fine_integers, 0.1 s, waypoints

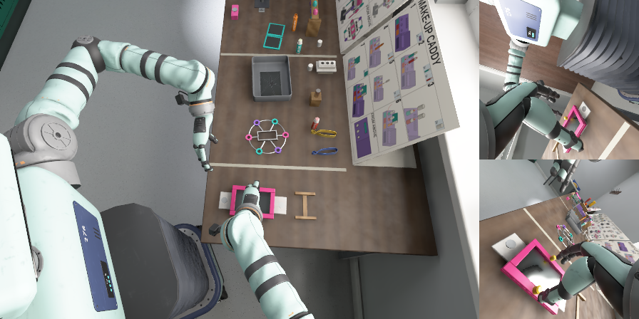R 444 33 54, 14 -1 -99, 53 85 6, 65, tips 13 0 105, 20 78 105, 5 78 105. L 387 187 126, 16 -38 -91, 52 82 -25, 81, tips 12 8 104, 17 -87 105, 3 -87 105. Base. Camera 362 -134 850, 11 35 -93, 92 -39 -4
44379,3328,5377,8352,28791,394,6504,1281,46,10471,2008,7816,10540,548,7804,10479,38665,18697,12647,7384,27393,-4809,8060,1230,781,10392,1730,-8654,10510,333,-8658,10527,0,0,0

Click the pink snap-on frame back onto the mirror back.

44766,4312,5226,8454,28189,-647,6541,1316,28,10477,2030,7870,10550,546,7821,10480,38664,18675,12670,7414,27493,-4722,8060,1233,783,10390,1724,-8653,10514,338,-8673,10526,2,39,-2
